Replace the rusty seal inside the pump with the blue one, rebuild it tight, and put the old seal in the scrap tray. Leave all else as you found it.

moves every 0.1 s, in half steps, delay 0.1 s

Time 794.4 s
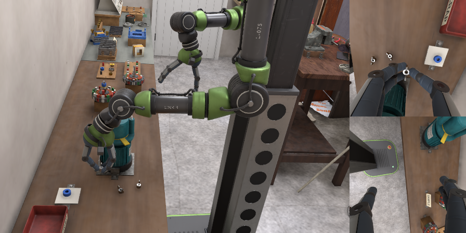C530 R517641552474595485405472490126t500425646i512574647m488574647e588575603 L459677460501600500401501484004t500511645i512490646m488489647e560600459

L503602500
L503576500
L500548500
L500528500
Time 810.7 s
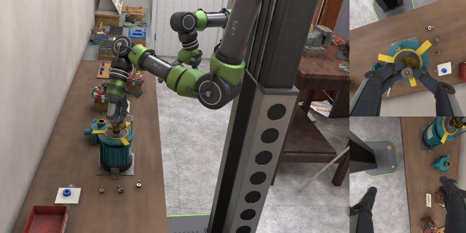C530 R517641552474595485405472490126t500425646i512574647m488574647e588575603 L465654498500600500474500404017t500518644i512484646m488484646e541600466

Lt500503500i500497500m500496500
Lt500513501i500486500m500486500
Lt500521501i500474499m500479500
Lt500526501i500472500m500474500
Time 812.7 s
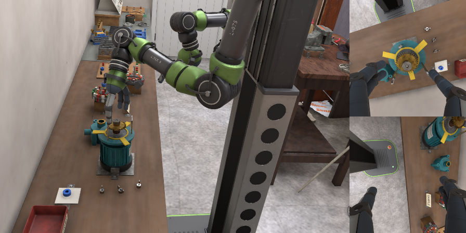C530 R517641552474595485405472490126t500425646i512574647m488574647e588575603 L465645498500600500473500404089t500553646i512447647m488448647e540600466

L509480501496530502500t500501500
L510490503495532504500
L513496502497534505500
L510498503498534503500
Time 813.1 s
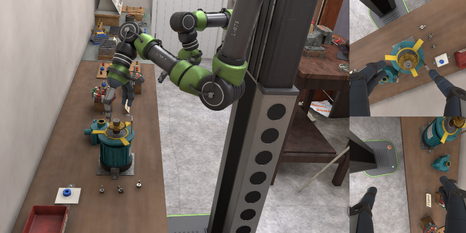C530 R517641552474595485405472490126t500425646i512574647m488574647e588575603 L467642498498600498456497410090t500554646i512447647m488448647e543600464

L510498503498534503500
L510498503497534505500
L510500503497534505500
L510500503497534505500
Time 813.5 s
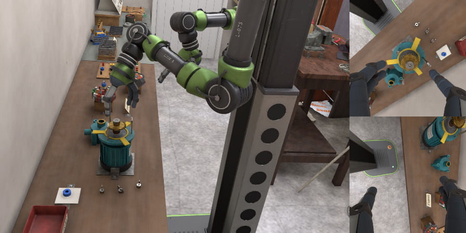C530 R517641552474595485405472490126t500425646i512574647m488574647e588575603 L468641499495600497438494422090t500554646i512447647m488448647e547601461

L510500503496534502500
L510500503496534502500
L510500503498534503500
L512500504497536505500
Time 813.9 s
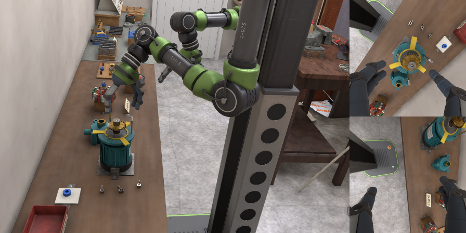C530 R517641552474595485405472490126t500425646i512574647m488574647e588575603 L470641500492600495423491437090t500554646i512447647m488448647e551601458

L512502501497536505500
L512504501498534503500
L510508503498534503500
L509512504498532503500
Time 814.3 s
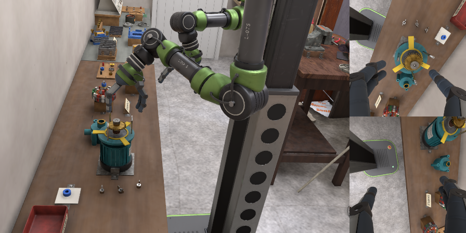C530 R517641552474595485405472490126t500425646i512574647m488574647e588575603 L472642500489599495411488456090t500554646i512447647m488448647e556600453

L509528501498522503500
L504540501499512502500
L501550498
L500550500
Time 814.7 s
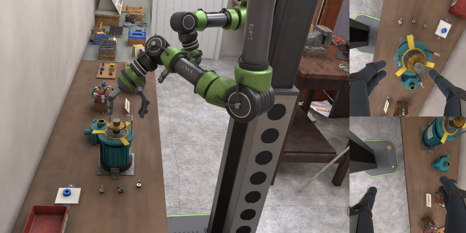C530 R517641552474595485405472490126t500425646i512574647m488574647e588575603 L473647501487599495406486469090t500554646i512447647m488448647e559600450

L501546498
L501538498
L501524498
hold
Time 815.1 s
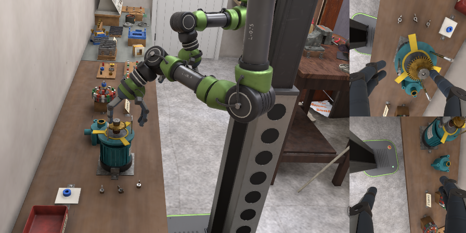C530 R517641552474595485405472490126t500425646i512574647m488574647e588575603 L473655501487599495406486469090t500554646i512447647m488448647e560600450

hold
L500500500
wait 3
L516500492
L529500487
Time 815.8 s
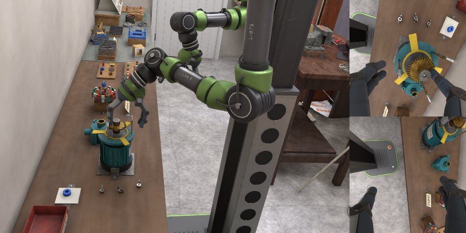C530 R517641552474595485405472490126t500425646i512574647m488574647e588575603 L473656501487599496406486469090t500554646i512447647m488448647e560600450

L536500484
L535498488
L532498500t500494501
L528498513t500493501
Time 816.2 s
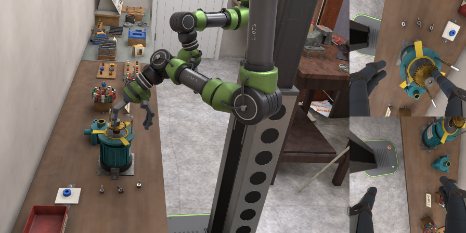C530 R517641551474595485405472490126t500425646i512574647m488574647e588575603 L478656498487599496406486468095t500559645i512447647m488448647e563599446

L521498525t500492501
L512498535t500492501
L495498541t500494500
L483500542
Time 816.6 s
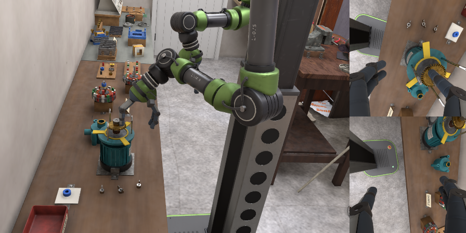C530 R517641551473595485405472490126t500425646i512574647m488574647e588575603 L483656501487599495407486467086t500550646i512447647m488448647e563599444

L473502530t500501500
L470500518t500504500
L470500501t500506500
L472500487t500509500
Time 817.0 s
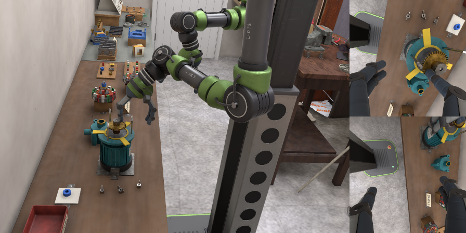C530 R517641552474595485405472490126t500425646i512574647m488574647e588575603 L478656507487599495406486468082t500546646i512447647m488448647e559600449

L480500476t500510500
L487500466t500512499
L499500457t500512499
L511502454t500507499
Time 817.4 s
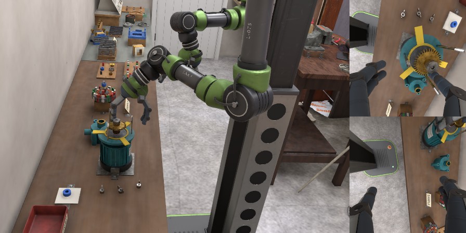C530 R517641552474595485405472490126t500425646i512574647m488574647e588575603 L475656505487599496406486470092t500556646i512447647m488448647e558600450

L522500462t500501499
L527500475t500497500
L530498492t500495500
L528500505t500495501
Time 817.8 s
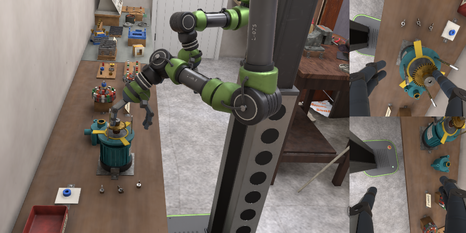C530 R517641551474595485405472490126t500425646i512574647m488574647e588575603 L478656498487599496406486469096t500561644i512447647m488448647e563599446

L522500518t500494501
L512500528t500493501
L502498536t500493501
L491498540t500495501
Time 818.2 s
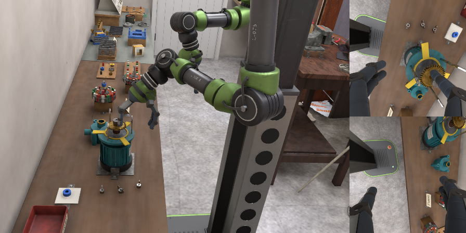C530 R517641551474595485405472490126t500425646i512574647m488574647e588575603 L482656500487599495407486467091t500556645i512447647m488448647e563598444

L479498544
L471502533
L467500518t500505500
L467500501t500508499
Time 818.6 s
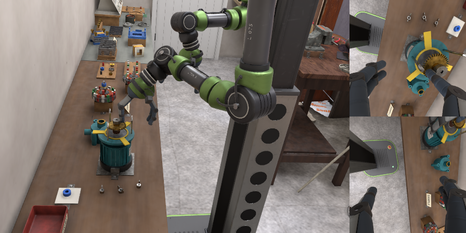C530 R517641552473595485405472490126t500425646i512574647m488574647e588575603 L480656506487599495406486468082t500546646i512447647m488448647e559600448

L472500485t500510499
L481500472t500510499
L492500463t500510499
L503500455t500508499
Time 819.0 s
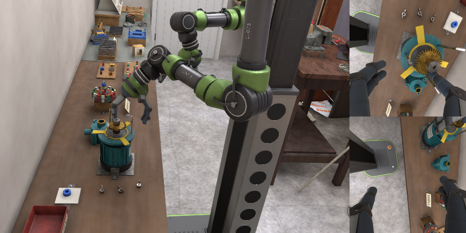C530 R517641552474595485405472490126t500425646i512574647m488574647e588575603 L475655505487599496406486470090t500554646i512447647m488448647e558600450

L515500459t500502499
L524500470t500498500
L529500484t500495500
L528500495t500494501
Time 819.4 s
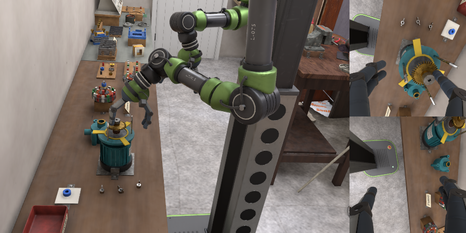C530 R517641551474595485405472490126t500425646i512574647m488574647e588575603 L477656499487599496406486469097t500561644i512447647m488448647e562599447

L525500510t500493501
L519500521t500492501
L512498531t500492501
L500498537t500493501
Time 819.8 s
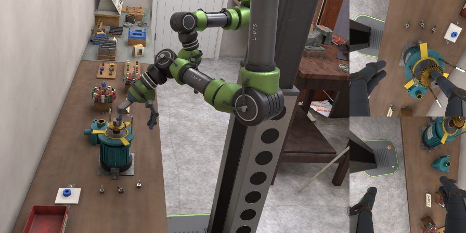C530 R517641551474595485405472490126t500425646i512574647m488574647e588575603 L482656499487599495406486467092t500556645i512447647m488448647e563598444

L487498542t500495501
L475500539t500499501
L470500525t500503500
L469500510t500506500
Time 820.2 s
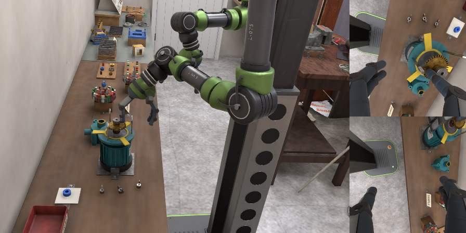C530 R517641552473595485405472490126t500425646i512574647m488574647e588575603 L480655506487599495406486468082t500546646i512447647m488448647e560599447

L470500494t500508500
L475500480t500510500
L483500468t500511499
L492500460t500511499
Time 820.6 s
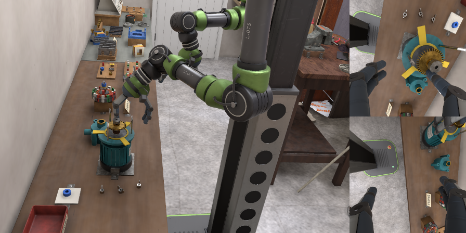C530 R517641552474595485405472490126t500425646i512574647m488574647e588575603 L476655506487599496406486470084t500548647i512447647m488448647e558600450

L506502453t500509498
L517500458
L526498474t500498500
L528498488t500496500
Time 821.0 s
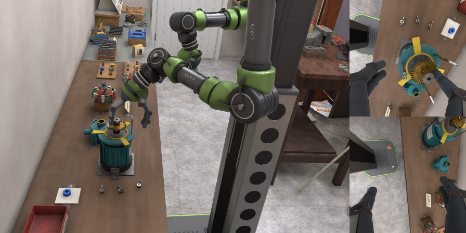C530 R517641551474595485405472490126t500425646i512574647m488574647e588575603 L476655499487599496406487469097t500561644i512447647m488448647e562599447

L528500503t500496501
L522500513t500495501
L514500525t500495501
L506498533t500496500
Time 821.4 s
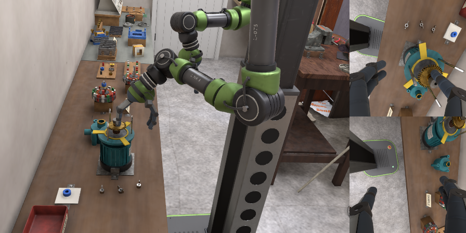C530 R517641551473595485405472490126t500425646i512574647m488574647e588575603 L481655498487599495406486468093t500557645i512447647m488448647e564598444

L495500538t500497500
L483500542
L475500529t500504500
L468500517t500505500
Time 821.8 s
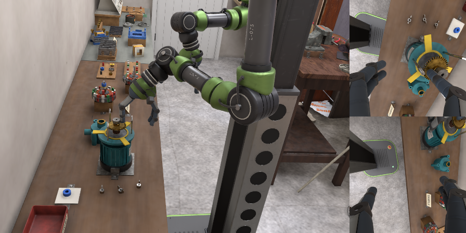C530 R517641552473595485405472490126t500425646i512574647m488574647e588575603 L481655505487599495406486468084t500549646i512447647m488448647e560599446

L468500500t500507500
L472500487t500508500
L480500473t500507499
L490500466
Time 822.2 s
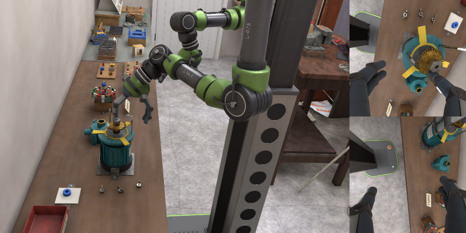C530 R517641552474595485405472490126t500425646i512574647m488574647e588575603 L476655506487599496406486469091t500555646i512447647m488448647e558600450

L501500461
L511500464t500498500
L520500472t500495501
L524498480t500494501
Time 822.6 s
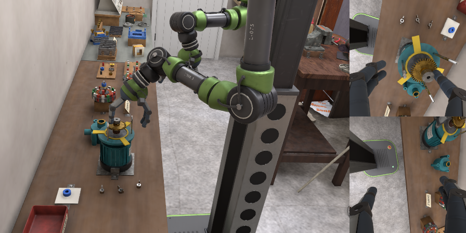C530 R517641551474595485405472490126t500425646i512574647m488574647e588575603 L476655500487599496406486469096t500560644i512447647m488448647e561599448

L523498485t500493501
L519498487t500493501
L511498491t500495501
Lt500498500
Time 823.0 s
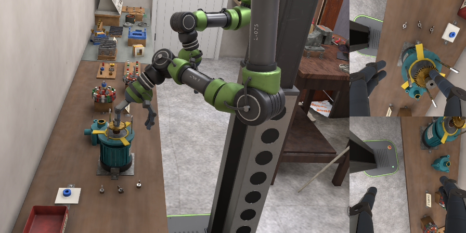C530 R517641552474595485405472490126t500425646i512574647m488574647e588575603 L480655497487599496406486468089t500553646i512447647m488448647e564598445

Lt500501500
hold
Lt500502500
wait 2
L501482498t500492500i500508500m500508500
L501462498t500489500i500511500m500512500
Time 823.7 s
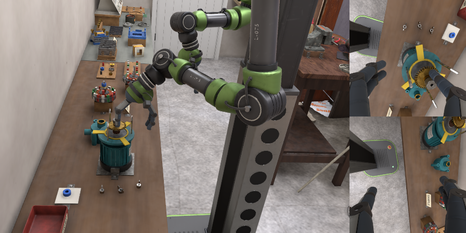C530 R517641552474595485405472490126t500425646i512574647m488574647e588575603 L480655497487599496406486469089t500554646i512447647m488448647e565598444

L500448500t500489500i500512500m500512500
L498448499t500489500i500512500m500512500
L493458500501500498500t500488500i500512500m500512500
L488468499t500488500i500512500m500512500
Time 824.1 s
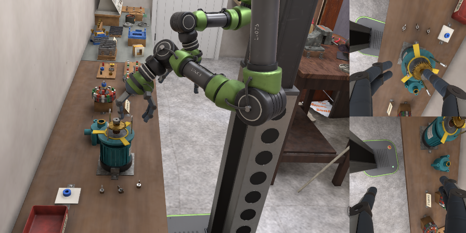C530 R517641552474595485405472490126t500425646i512574647m488574647e588575603 L480646496487599496406486469060t500540646i512462647m488462647e565598444

L484480501501498496500t500488500i500512500m500512500
L484490501501498496500t500496499i500504499m500504499
L484498501501498496500t500484495i500512497m500512497
L484500501502498497500t500497499i500502499m500502499
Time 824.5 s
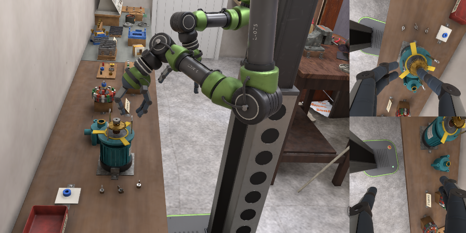C530 R517641552474595485405472490126t500425646i512574647m488574647e588575603 L477643497489599496406489468037t500528645i512473646m488474646e563599447

L486500500502498497500t500486496i500511498m500511498
L487500501t500503502i500499501m500499501
L487500501501500496500t500494499i500505499m500505499
L487500501t500507503i500496502m500496502
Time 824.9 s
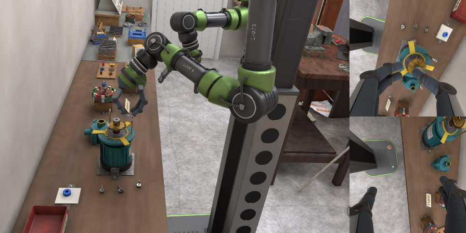C530 R517641552474595485405472490126t500425646i512574647m488574647e588575603 L475643497491600497406491467022t500519644i512480645m488481645e562599449

L487498501501498496500t500505502
L487500501
L487500501502498497500i500499500
L486500500
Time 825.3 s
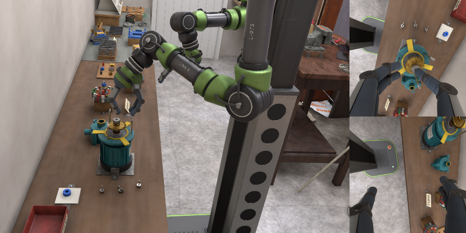C530 R517641552474595485405472490126t500425646i512574647m488574647e588575603 L472643497494600498406493466029t500523646i512477647m488478647e560600451

L486498500502498497500
L487498501
L487500501501498496500
L487500501
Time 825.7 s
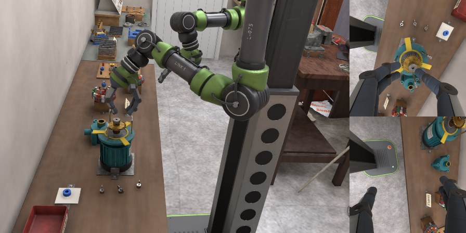C530 R517641552474595485405472490126t500425646i512574647m488574647e588575603 L470643497496600499406496465029t500524646i512477646m488478647e558600453

L487500501501498496500
L487500501
L483504500502498497500
L481512499502498497500
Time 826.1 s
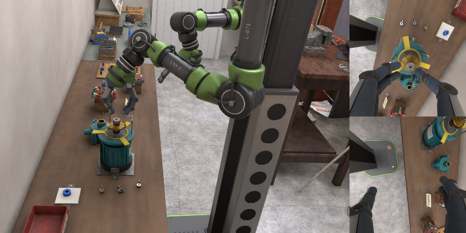C530 R517641552474595485405472490126t500425646i512574647m488574647e588575603 L467643498498600499407498464029t500524646i512477646m488478647e555601456

L486526500
L493540500501500498500
L500544500
L500538500
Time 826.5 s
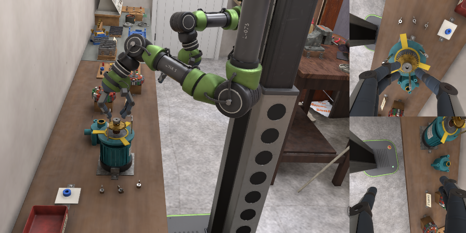C530 R517641552474595485405472490126t500425646i512574647m488574647e588575603 L465648498500600500407500463029t500524646i512477646m488478647e553601457

L501522498
L501510498
hold
hold
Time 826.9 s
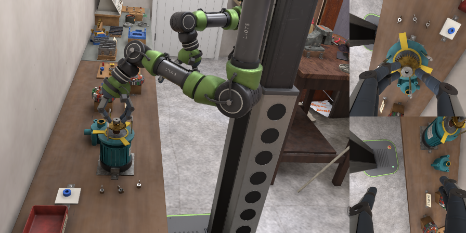C530 R517641552474595485405472490126t500425646i512574647m488574647e588575603 L465652498500600500407500463029t500524646i512478646m488478647e553601457

Lt500495500i500504500m500505500
hold
Lt500495500i500504500m500506500
Lt500495500i500504500m500506500
Lt500495500i500504500m500506500
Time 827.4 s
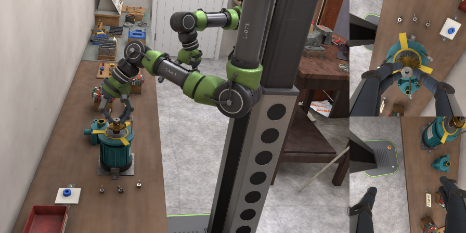C530 R517641552474595485405472490126t500425646i512574647m488574647e588575603 L465652498500600500407500463020t500519646i512481646m488483647e553601457

Lt500500499i500504500m500501499
Lt500497499i500501500m500503499
Lt500492497i500503498m500507497
Lt500487496i500506498m500510497
